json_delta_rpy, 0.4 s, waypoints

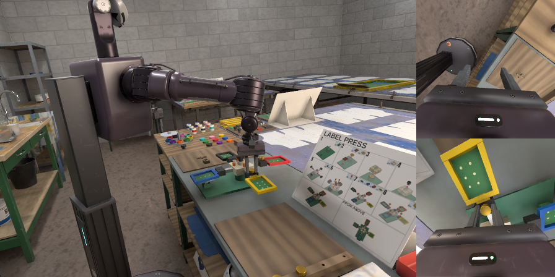R 455 -298 101, 0 0 -100, -75 66 0, 24. L 356 288 212, 0 0 -100, 100 5 0, 70. Base. Camera -350 -961 575, 63 72 -29, 73 -67 -9

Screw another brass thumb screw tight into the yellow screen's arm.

{"right": {"position": {"x": 0.8, "y": 0.2, "z": 0.3}, "rotation": {"roll": -0.1, "pitch": 0.1, "yaw": -55.0}, "grip": 0.12}, "left": {"position": {"x": 0.1, "y": 0.3, "z": -0.1}, "grip": 0.64}, "base": {"forward": 0.0, "left": -0.1, "turn_left": 0.0}}
